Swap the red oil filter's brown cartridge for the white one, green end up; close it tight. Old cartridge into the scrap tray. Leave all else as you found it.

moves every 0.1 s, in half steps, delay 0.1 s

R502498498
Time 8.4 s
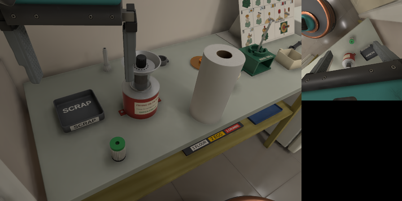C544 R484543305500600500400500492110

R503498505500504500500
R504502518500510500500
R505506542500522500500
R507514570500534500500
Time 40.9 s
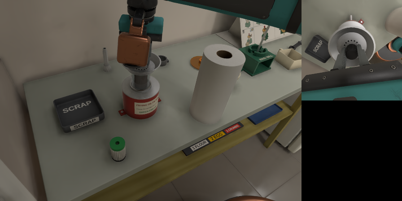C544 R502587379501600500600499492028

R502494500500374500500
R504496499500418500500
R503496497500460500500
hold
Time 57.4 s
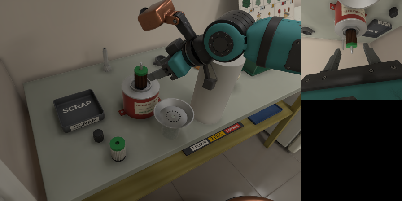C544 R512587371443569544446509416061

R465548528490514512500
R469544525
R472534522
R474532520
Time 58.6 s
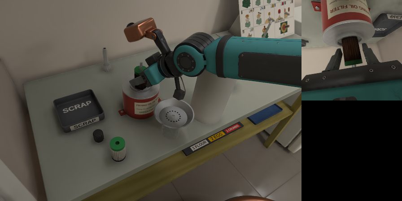C544 R500603381442568545439500421044

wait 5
R503496497
hold
hold
R503480497
R503464497
R503438497
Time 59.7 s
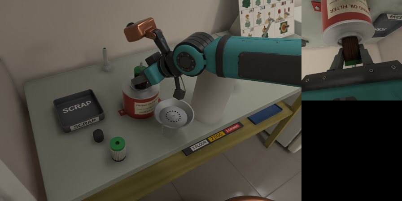C544 R500602381442568544439500421039

R502418498
R503404497
R502400498
R502402498
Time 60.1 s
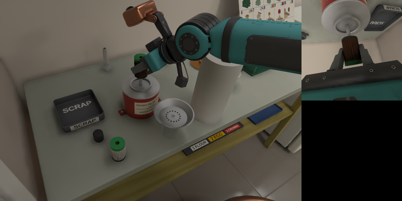C544 R500590381442568544439500421039

R499408496
R485430495
R465460491
R436508489500496500500
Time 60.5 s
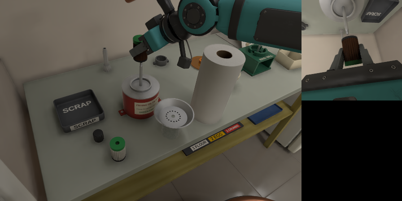C544 R499576380442568545439500421039

R413540486500492500500
R400562485500488500500
R394570482500488500500
R393576480500486500500
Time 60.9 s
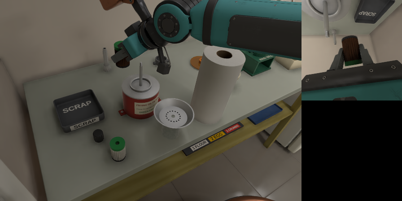C544 R484583378440568542443500418039

R393578480500486500500
R397582480498486502500
R400584481498486502500
R404586482500486502500
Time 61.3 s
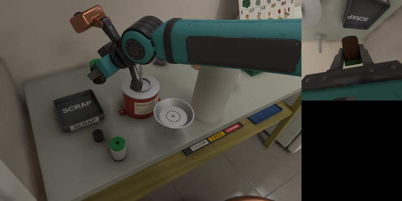C544 R468595375438569538448500414039

R412584482500488500500
R431578486500492500500
R452566488
R474548493500498502500
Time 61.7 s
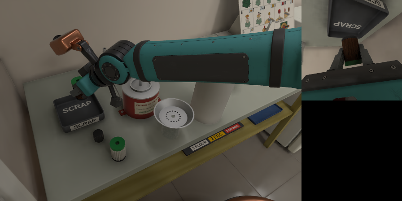C544 R452611372435569533455500411039

R489530496500498502500
hold
R502504498
hold
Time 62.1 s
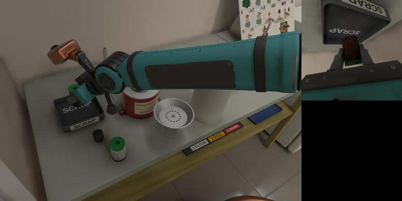C544 R449617372434568532455500410039

hold
hold
R504518499
R504536499500500498500
R504548499
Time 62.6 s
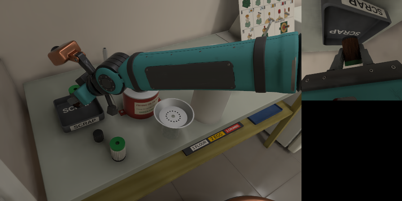C544 R449618372434568532456500410039

R502544500
R504532499
R503524497
hold
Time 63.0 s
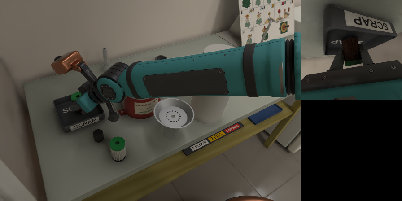C544 R450626372435569532456500410039

R502504498
hold
hold
R502498498500500500500
hold
hold
hold
R502496498
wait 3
R502496500500500500521
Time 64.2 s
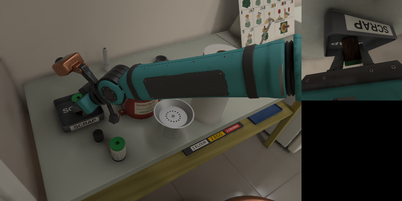C544 R450626372435568533456500410039

hold
hold
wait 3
R507486494500500498500
R513474493
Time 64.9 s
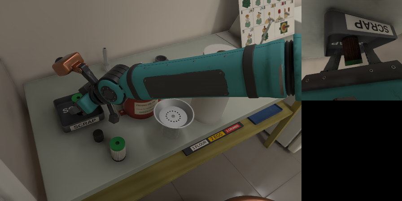C544 R450626372435568533456500410060

R520450489
R528432486
R529418483
R529414481
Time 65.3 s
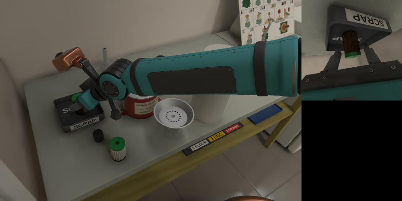C544 R452620371435569532456500410060

R530428477500498500500
R534446470500496500500
R553468452500494500500
R569484432500494500500
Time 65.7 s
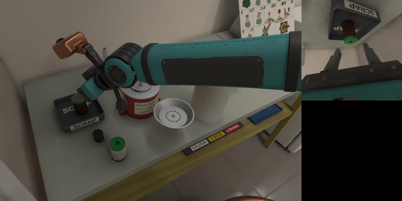C544 R457608367435569532456500410060

R584496416500492498500
R590502406500492498500
R594508406500490498500
R596510405500490498500
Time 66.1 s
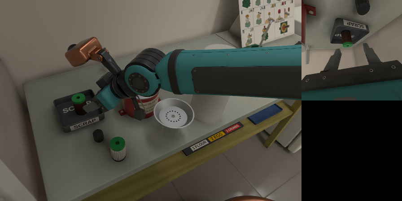C544 R470607355434569529460501408060

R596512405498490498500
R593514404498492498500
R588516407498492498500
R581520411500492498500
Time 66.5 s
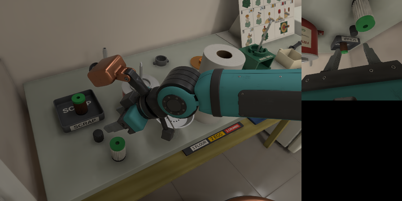C544 R486609340433570525465500406060

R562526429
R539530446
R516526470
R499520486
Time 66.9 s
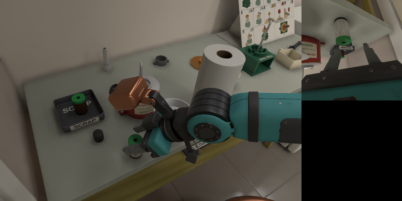C544 R498613327433570523468501405060

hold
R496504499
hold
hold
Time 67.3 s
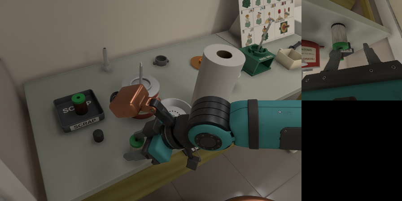C544 R498616326433570523468501405060

R502490498500502500500
R505480497498508500500
R513480495498520498500
R520488496497534497500
R525498494497544497500
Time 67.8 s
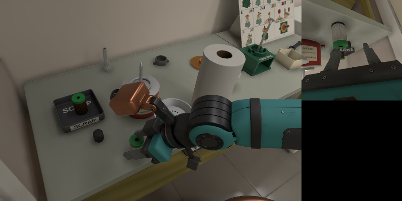C544 R498614326434571525464500407060

R528502496500552498500
R528506498502556500500
R527512500503558503500
R522518505505554505500
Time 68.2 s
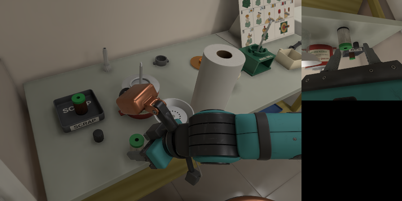C544 R503614325445572541440500420060

R509524512505538505500
R494530520
R483534526
R479534527500502500500
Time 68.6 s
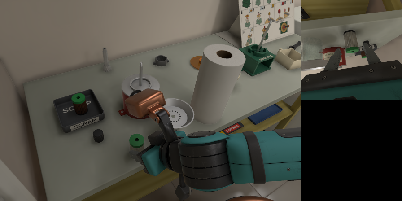C544 R505618327455570555422500437060

R479532527
R481530525
R486524519
R488518513
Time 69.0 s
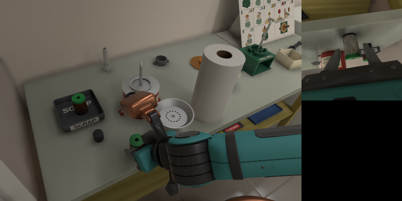C544 R501624332455570556422500438060

hold
R498502500500500500472
hold
hold
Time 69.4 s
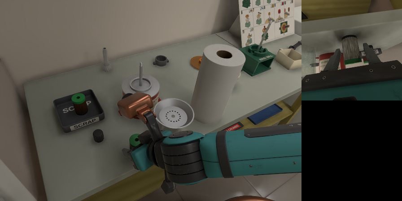C544 R499627334455570556422500438052

hold
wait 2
R502482500
R502466502
R502436518500498500500
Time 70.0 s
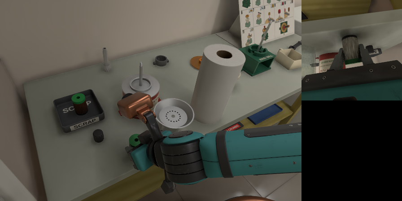C544 R499627334455570556422500438039

R504412536500496500500
R505392558500492500500
R506384572500488500500
R504384583500486502500
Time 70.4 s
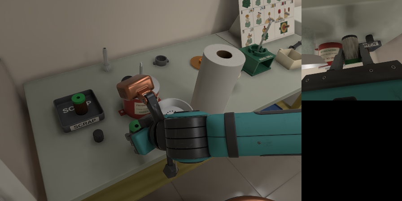C544 R499614339454571554423500436039

R505384587500486502500
R505386589502486502500
R506386591502484502500
R504390593502484502500
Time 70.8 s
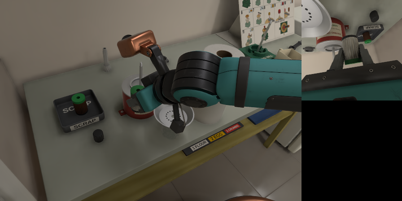C544 R500595353450571550429499430039

R505394595502484502500
R505408595502486500500
R506428591502488502500
R506464572
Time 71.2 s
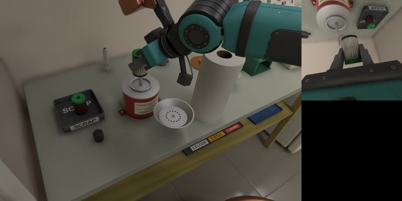C544 R500578370445570545436499423039

R503498553
R502518528
R503522512
R503516503
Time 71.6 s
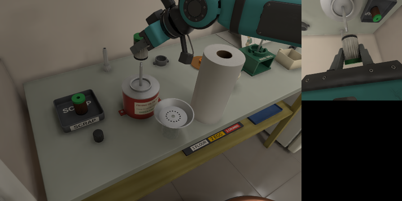C544 R500575380443570544438499421039

hold
hold
hold
hold
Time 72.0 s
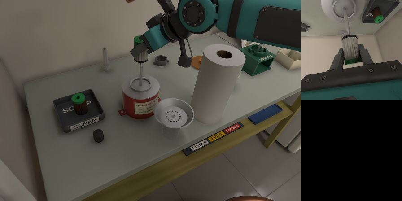C544 R500577381443570544438499421039

R503504497500500498500
R503510495499500496500
R503518495
R503522497
R503524497
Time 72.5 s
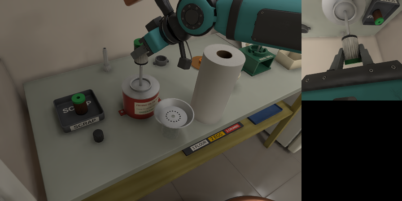C544 R500579381444571544438500421039

R502526500
R502534498
R502548498
R502556498
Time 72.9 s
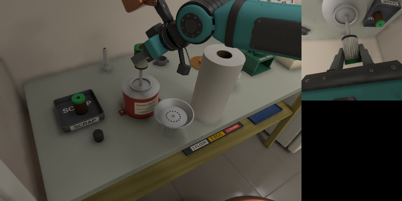C544 R500584381444570544438500421039

R502558500
R502560498
R502558498
R502552498
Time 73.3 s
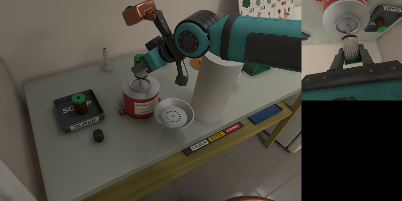C544 R500593381444570544438500421039

R502544500
R502538498
R502534498
R502524498
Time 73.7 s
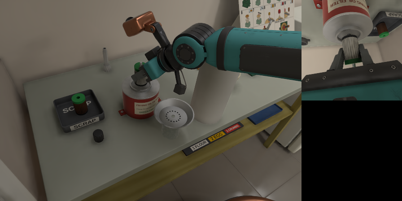C544 R500599381444570544438500421039

hold
hold
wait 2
R502510498
R502514498
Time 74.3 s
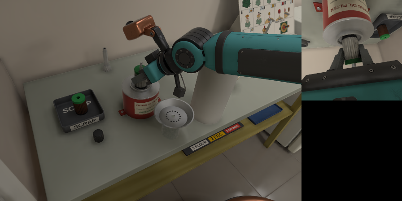C544 R500601381444570544438500421039

R502514498
hold
hold
R502504500
R502500500500498498521
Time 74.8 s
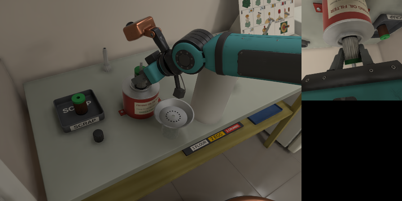C544 R500602381444570544438500421039

R502498498
R502498498500500498500
hold
hold
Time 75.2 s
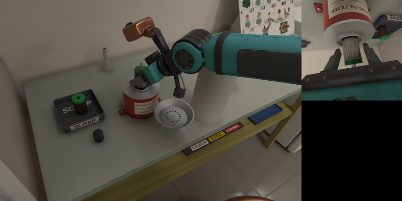C544 R500602381444571544439500421060

hold
R507482494
R512466491
R519444486
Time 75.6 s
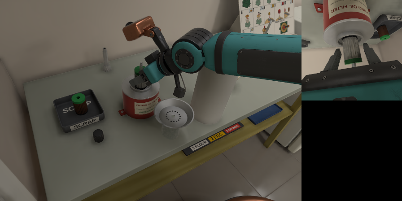C544 R501601380445571544438500421060

R526432478500498500500
R539434465505492495500
R553448452512482487500
R563470441522466477500
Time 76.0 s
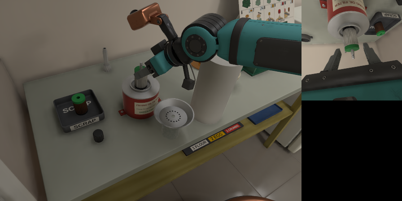C544 R505591376445571543440502420060

R566490436530452469500
R564502437535444464500
R562508439539440463500
R560512440539440463500
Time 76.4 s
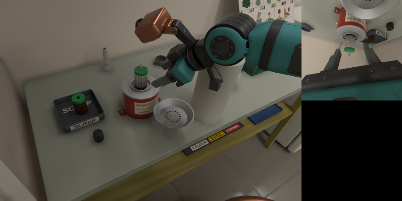C544 R516590366446573541466526410060

R561514442537438463461
R558516440537438463500
R559518442537438463500
R558518440537438463500
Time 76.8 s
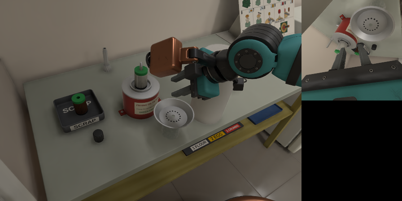C544 R527592357447575539507550414023

R558520440537438463500
R560524440535436464500
R558528440533438466500
R552536446527450474500
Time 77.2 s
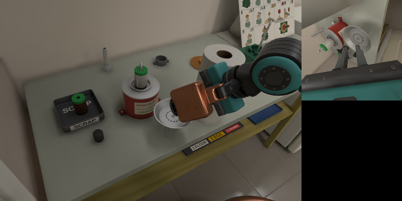C544 R537596347449578537547561437021

R539542455518466482500
R521540473510482490500
R504530491503492495500
hold
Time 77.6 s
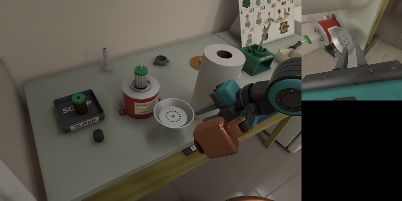C544 R543603340449579536564562455021

hold
hold
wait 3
R498500498
R496500499
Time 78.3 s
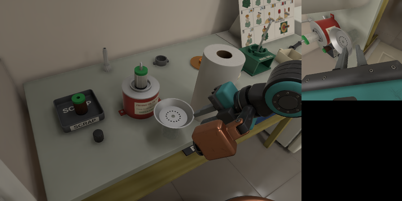C544 R543604341450579535565561455021

hold
hold
hold
R489516506
R478532513
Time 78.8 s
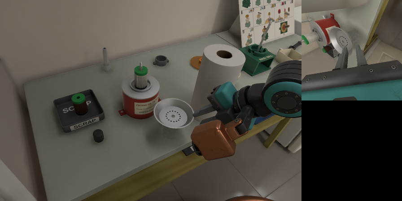C544 R542604341450579535565561455021

R473542518
R475538516
R480528513
R485520507
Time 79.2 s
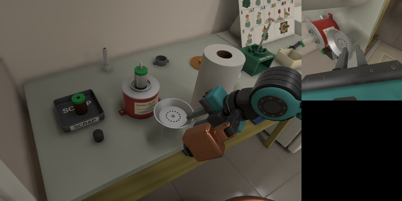C544 R539610343450579535565561455021

R491512504
hold
hold
hold
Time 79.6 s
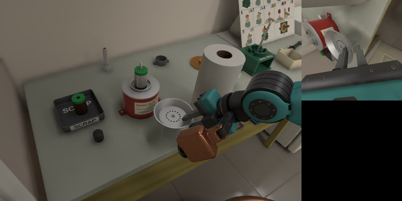C544 R537613345450579535565561455021

R500498498500500500479
hold
hold
hold
hold
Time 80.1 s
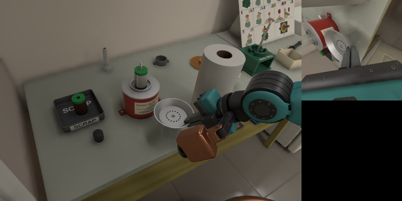C544 R537613345450579535565561455002

hold
R502486500
R500468500
R497436503500502500500
R489406506502504500500
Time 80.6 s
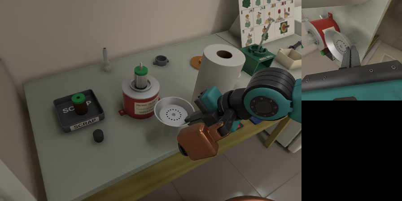C544 R537610345450579535565561455002

R481384516500510500500
R471374527500516500500
R461372537500520500500
R453376545500522500500
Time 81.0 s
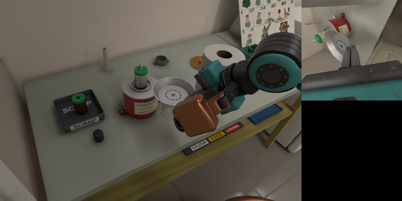C544 R533591348452579538562561450002

R444382553502522500500
R439386558502522500500
R434390562502522502500
R432398562502522502500
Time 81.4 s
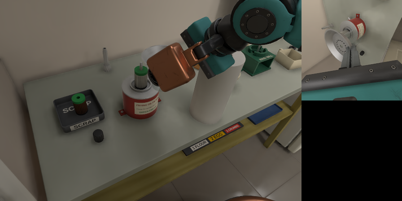C544 R524572357458580543556560443002

R432416562502518502500
R437438557502514502500
R452476543
R467508528502506502500
